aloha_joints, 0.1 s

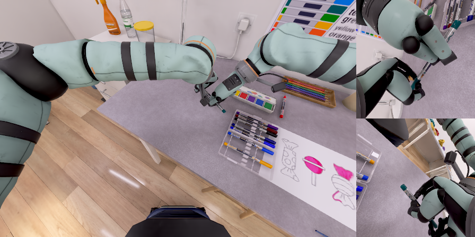R joints 104 73 -73 102 149 -74 -55, 554 -127 71, 20 10 -97, -45 89 0, 0, tips 14 30 90, 15 46 92, 5 38 52. L joints 119 34 -80 91 81 -73 51, 625 -88 73, 30 19 -93, -57 82 -1, 3, tips 15 -28 90, 15 -49 92, 5 -38 53. Torso joints 62. Base. Head 0 33. Camera 291 -1 384, 55 0 -84, 0 -100 0
[2.069, 0.587, -1.397, 1.584, 1.413, -1.277, 0.897, 0.03, 0.015, -0.028, 0.090, 0.015, -0.049, 0.092, 0.005, -0.038, 0.053, 1.824, 1.266, -1.273, 1.782, 2.593, -1.293, -0.963, 0.00, 0.014, 0.030, 0.090, 0.015, 0.046, 0.092, 0.005, 0.038, 0.052, 0.062, 0.000, 0.000, 0.000, -0.001, 0.576]

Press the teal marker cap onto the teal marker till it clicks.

[2.069, 0.588, -1.397, 1.582, 1.412, -1.277, 0.898, 0.05, 0.015, -0.028, 0.090, 0.015, -0.051, 0.091, 0.005, -0.038, 0.053, 1.823, 1.269, -1.272, 1.786, 2.593, -1.291, -0.965, 0.00, 0.015, 0.037, 0.087, 0.017, 0.035, 0.084, 0.005, 0.038, 0.052, 0.062, 0.000, 0.000, 0.000, -0.001, 0.576]
